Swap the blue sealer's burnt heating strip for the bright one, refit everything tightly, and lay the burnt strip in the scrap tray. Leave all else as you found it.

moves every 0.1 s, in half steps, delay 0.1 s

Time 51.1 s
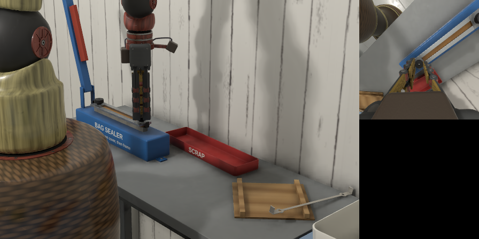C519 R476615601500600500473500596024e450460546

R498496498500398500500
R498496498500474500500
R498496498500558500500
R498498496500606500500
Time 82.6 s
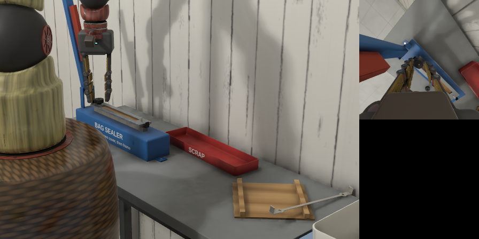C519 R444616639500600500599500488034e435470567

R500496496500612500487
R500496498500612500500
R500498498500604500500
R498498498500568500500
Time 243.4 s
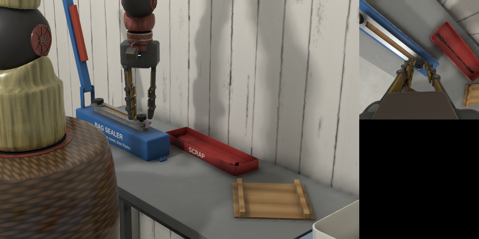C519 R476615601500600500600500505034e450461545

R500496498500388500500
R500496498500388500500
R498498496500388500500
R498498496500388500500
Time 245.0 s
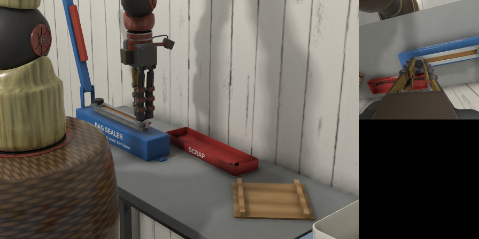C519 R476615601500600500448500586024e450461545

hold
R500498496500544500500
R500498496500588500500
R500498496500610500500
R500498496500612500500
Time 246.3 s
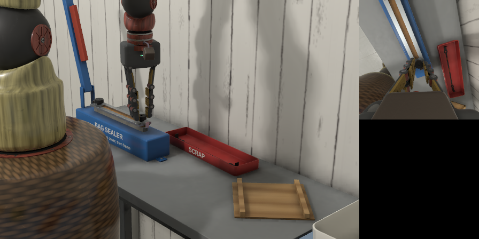C519 R476615601500600500596500526024e450461545

R498498498500612500500
R500498498502612500500
R500498498502612500500
R500498500502612500500
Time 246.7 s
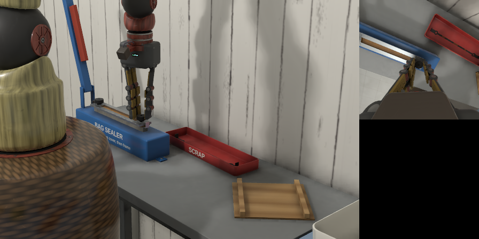C519 R476615601500600500587500451024e450461545

R500498500500612500500
R500498500500612500500
R500498500502612498500
R500498500502612498500
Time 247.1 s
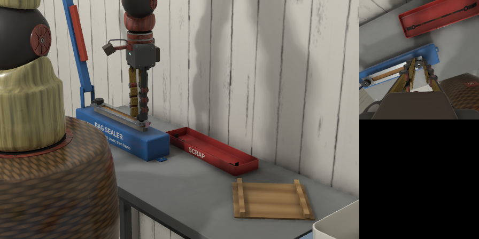C519 R476615601500600500518500402024e450461546

R500498500502610498500
R500498498502610500500
R502498498502612500500
R502498498502612500500
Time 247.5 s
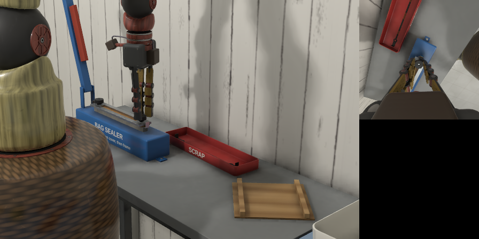C519 R476615601500600500452500412024e450461546

R502498498500612498500
R502498498500612498510
R502498498500612498500
R502498498502598498500
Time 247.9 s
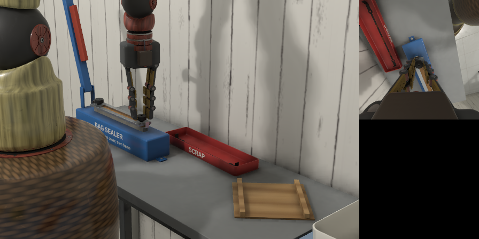C519 R476615601500600500404500472024e450461546

R500496498502526498500
R500496496500444500500
R498496496500398500500
R500498498500388500500
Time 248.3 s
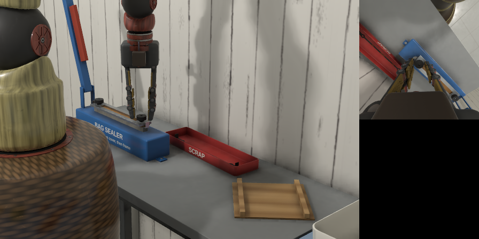C519 R476615601500600500400500493034e450461545

R498496498500388500500
R500496498500388500500
R500496496500388500500
R500498496500390500500
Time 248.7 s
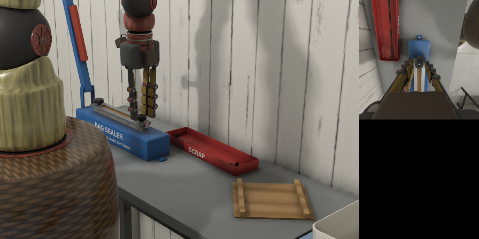C519 R476615601500600500434500425034e450461545

R498496498500390500500
R498496498500388500500
R500496498500388500500
R500498496500388500500
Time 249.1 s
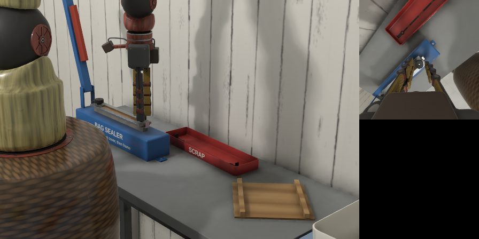C519 R476615601500600500506500400034e450461545

R500498498500388500500
R500496498500388500500
R500496498500390500500
R500496496500390500500
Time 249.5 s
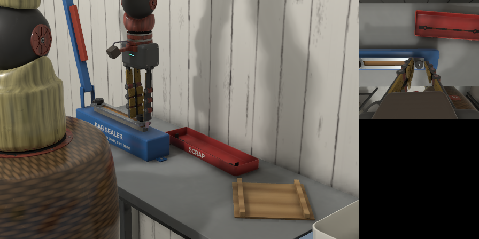C519 R476615601500600500581500441034e450461545

R498498496500388500500
R500496498500388500500
R500496498500388500500
R500496498500390500500
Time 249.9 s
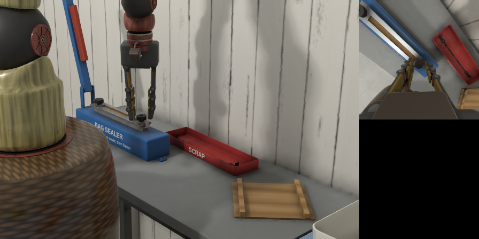C519 R476615601500600500599500515034e450461545

R498498498500390500500
R498498498500388500500
R500496498500388500500
R500496496500388500500
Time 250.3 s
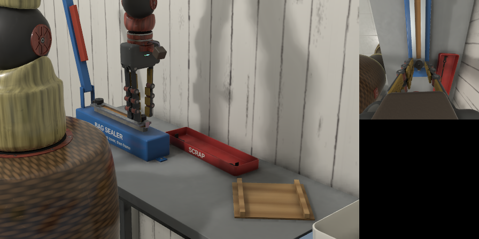C519 R476616601500600500560500580034e450461546

R500496496500388500500
R498498496500388500487
R498496498500390500500
R500496498500396500500
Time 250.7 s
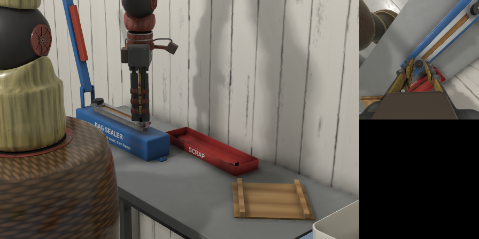C519 R476615601500600500496500600034e450461546

R500496498502432500500
R500498498502472500500
hold
R500496498500500500500
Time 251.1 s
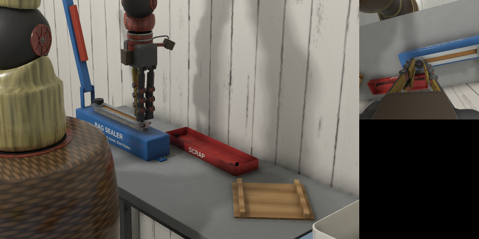C519 R476615601500600500449500586024e450461545

hold
R500496498500500500496
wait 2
R498496498500544500500
R498496498500588500500
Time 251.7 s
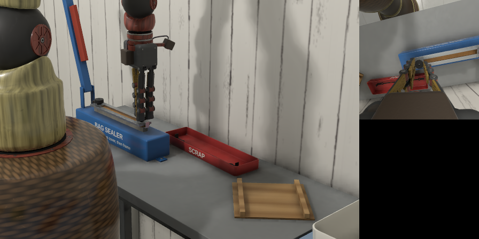C519 R476615601500600500450500587024e450461546

R498496498500610500500
R498496498500610500500
R500496498500612500500
R500496498500612498500
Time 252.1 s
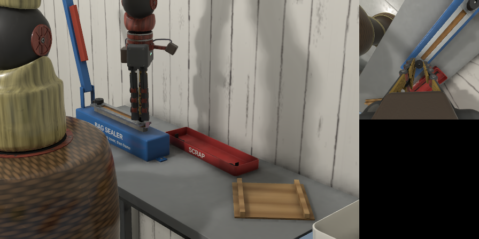C519 R476615601500600500523500597024e450461546

R500496498500612498500
R500496498502612500500
R500496498502612500500
R500496498502612500500
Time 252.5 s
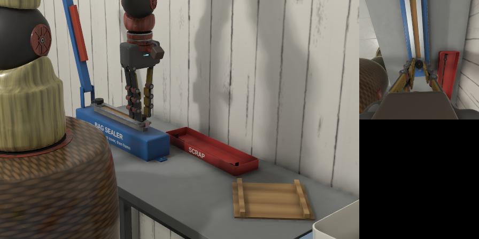C519 R476616601500600500585500553024e450461546

R500496498500610500500
R500496498500610498500
R500496498502612498500
R500496498502612498500
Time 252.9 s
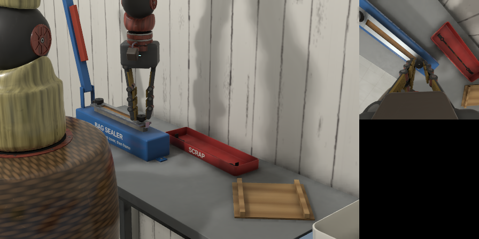C519 R476616601500600500598500478024e450461546

R500496498502612500500
R500498498500612500500
R500496498500612500500
R500496498502612500500
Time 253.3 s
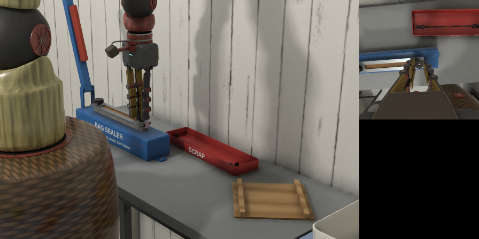C519 R476616601500600500554500416024e450461546

R500496498502612498500
R500496498500612498500
R500496498500610500500
R500496498502610500500
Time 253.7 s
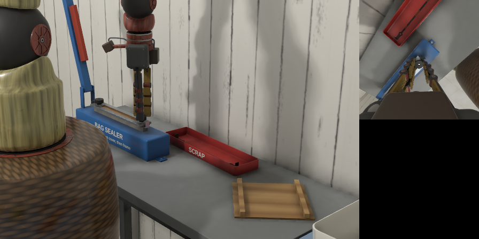C519 R476616601500600500479500402024e450461546

R500496498500612498500
R500496498500612498500
R500496498502612498500
R500496496502612500510
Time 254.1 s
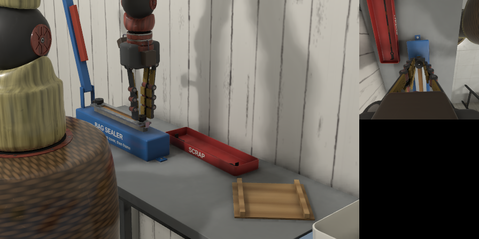C519 R476616601500600500416500445024e450461546

R500496496502612500500
R500496496500596498500
R500496496500524498500
R500496498500446500500
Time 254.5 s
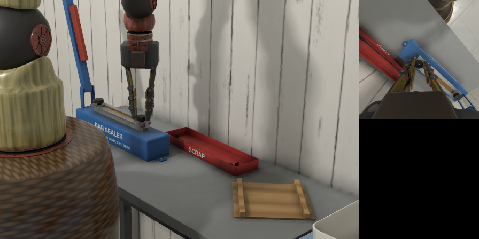C519 R476616601500600500401500512024e450461545

R500498496500398500500
R500498498500388500500
R498498496500388500500
R498496498500388500500
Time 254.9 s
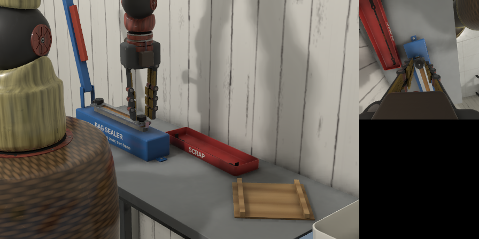C519 R476616601500600500421500439034e450461546

R498496496500388500500
R500496498500388500500
R500496498500390500500
R500498498500390500500
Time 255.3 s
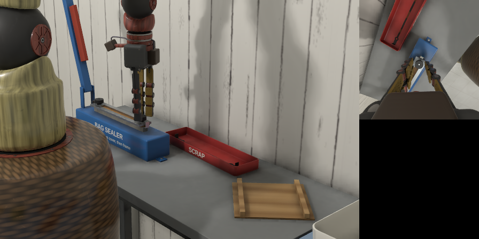C519 R476616601500600500477500403034e450461545

R500498496500388500500
R498498496500388500500
R498496498500388500500
R500496498500390500500
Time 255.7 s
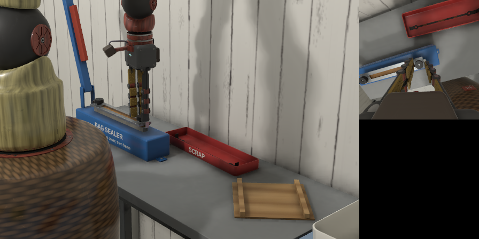C519 R476616601500600500552500415034e450461545

R500496498500390500500
R500496496500388500500
R500496498500388500500
R500496498500388500500
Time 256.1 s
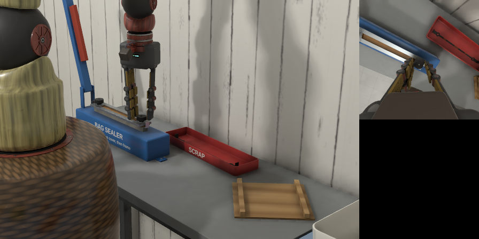C519 R476616601500600500599500485034e450461545

R500498498500388500500
R498498496500388500500
R498496496500390500500
R498496498500390500500
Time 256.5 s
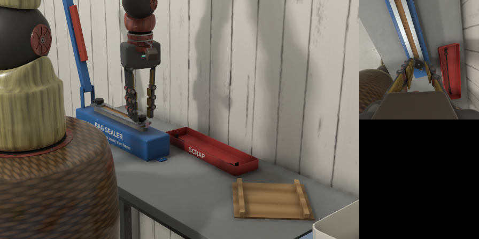C519 R476616601500600500586500551034e450461546

R500496498500388500500
R500498498500388500500
R500498498500388500500
R500496498500388500487
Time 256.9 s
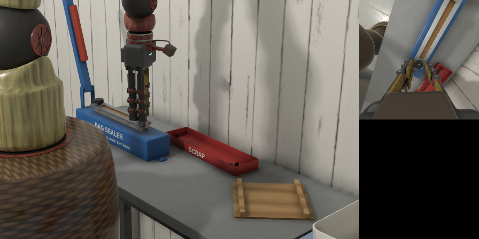C519 R476616601500600500516500599034e450461546

R498496496502388500500
R498496496502396500500
R500498496500432500500
R500496498
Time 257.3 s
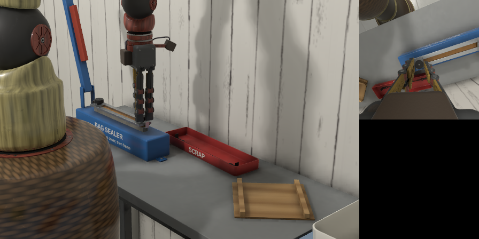C519 R476616601500600501453500588026e450461545

R500496498500496500500
hold
R500496496500500500495
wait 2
R500496496500544500500
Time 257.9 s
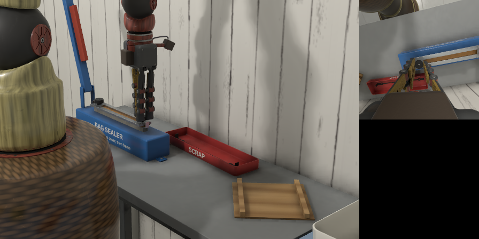C519 R476616601500600500448500586024e450461546

R500496498500588500500
R500496498500610498500
R500496498500612498500
R500496498500612500500
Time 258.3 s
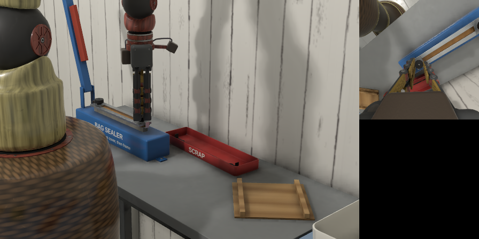C519 R476616601500600500494500600024e450461546

R500496498502612500500
R500496498502612500500
R500496498500612500500
R500496498500610500500
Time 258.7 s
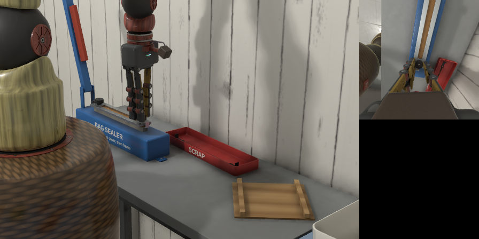C519 R476616601500600500566500575024e450461546

R500496498500610500500
R500496498502612498500
R500496498502612498500
R500496498500612500500
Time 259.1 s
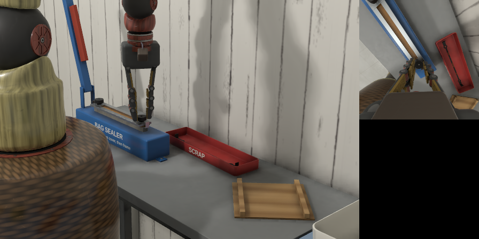C519 R476616601500600500600500507024e450461546

R500496498500612500500
R500496498500612500500
R500496498502612498500
R500496498502612498500
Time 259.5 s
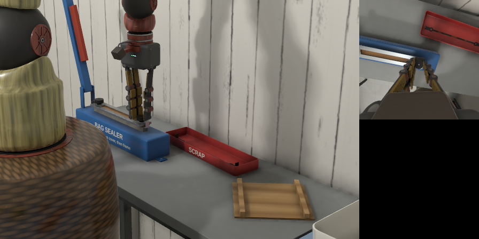C519 R476616601500600500569500428024e450461546

R500496498502612498500
R500496498502612500500
R500496498502610500500
R500496498502610500500
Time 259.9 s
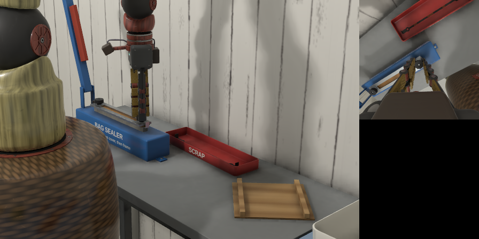C519 R476616601500600500508500400024e450461546

R500496498500612498500
R500496498500612498500
R500496498502612498500
R500496498502612500500
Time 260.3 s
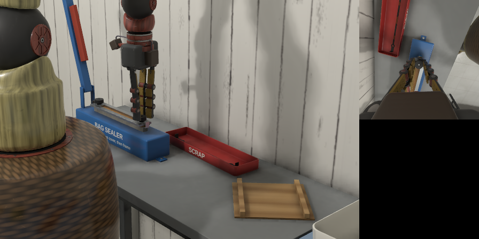C519 R476616601500600499429500430024e450461546

R500496498502612500510
R500496498500612498500
R500496498500598498500
R500496498500524500500
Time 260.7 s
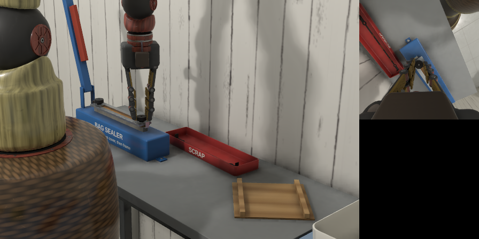C519 R476616601500600500400500491024e450461546

R500496498502444500500
R500498496500398500500
R498498496500390500500
R498496496500388500500
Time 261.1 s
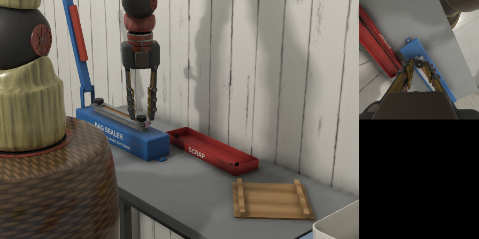C519 R476616601500600500403500474034e450461546

R498496498500388500500
R500496498500388500500
R500498498500388500500
R500498496500388500500
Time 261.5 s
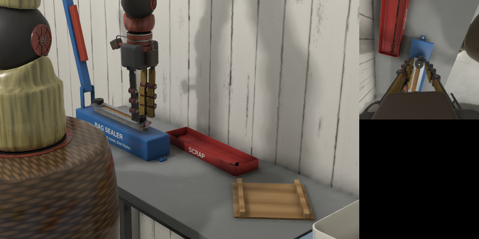C519 R476616601500600500458500409034e450461546

R500498496500390500500
R500496496500390500500
R500496498500388500500
R498496498500388500500
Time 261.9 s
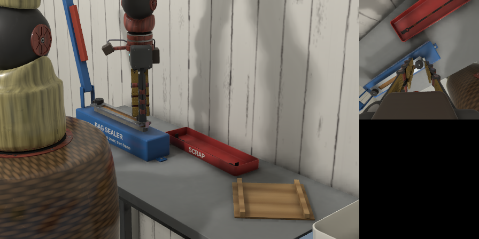C519 R476616601500600500534500406034e450461546

R498496498500388500500
R500496496500388500500
R500496496500388500500
R500498498500390500500
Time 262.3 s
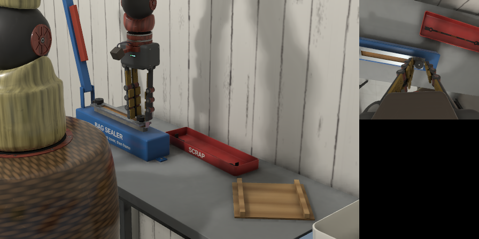C519 R476616601500600500586500449034e450461545

R498498498500390500500
R500496498500388500500
R500496498500388500500
R500496498500388500500
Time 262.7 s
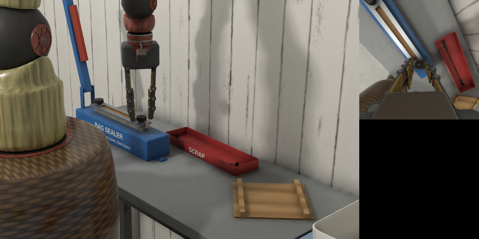C519 R476616601500600500594500534034e450461546

R498498496500388500500
R498496496500388500500
R498496498500390500500
R500496498500390500500
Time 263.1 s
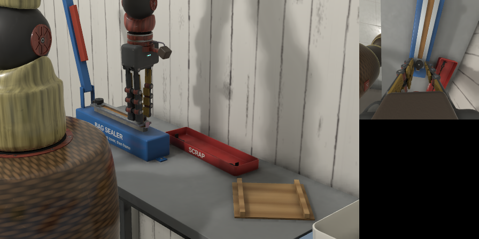C519 R476616601500600500552500586034e450461546

R500498498500388500483
R500498498500388500500
R500496498500396500500
R500496496500432500500
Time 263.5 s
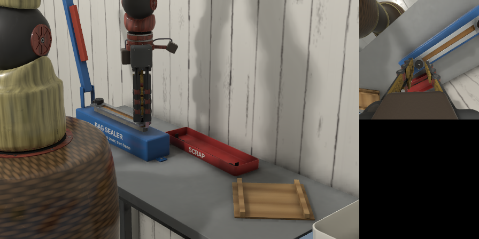C519 R476616601500600500477500597034e450461546

R498496496502472500500
hold
hold
hold
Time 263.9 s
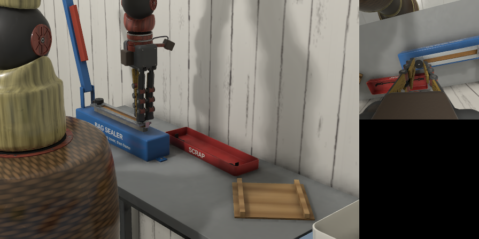C519 R476616601500600501448500586024e450461546

hold
R500496496500544500490
R500496496500588500500
R500496496500612500500
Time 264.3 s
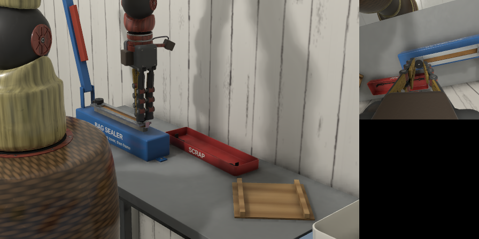C519 R476616601500600501465500594024e450461546

R498496496500614500500
R498496496500614500500
R498496496500614500500
R498496498500612500500
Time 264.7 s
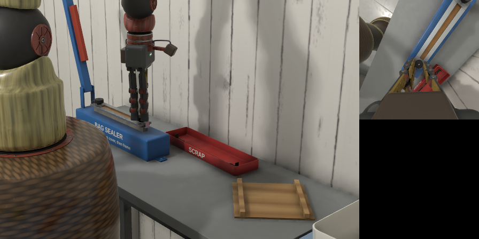C519 R476616601500600500534500594024e450461546

R498496498500612500500
R498496498500614500500
R498496498502614500500
R498496498502614500500
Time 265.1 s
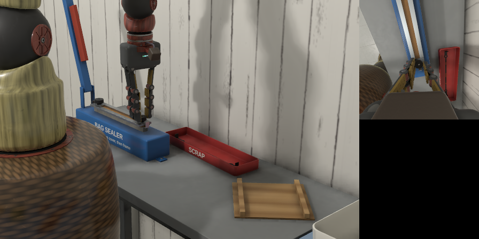C519 R476616601500600500594500533023e450461546

R498496500502612500500
R498496500500612500500
R500496500500614500500
R500496500502614500500
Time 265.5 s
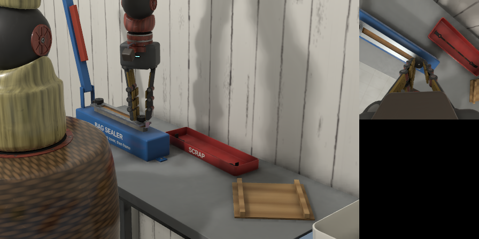C519 R476616601500600500590500456023e450461546

R500496500502614498500
R500496500502612498500
R500496500502612500500
R500496500502614500500
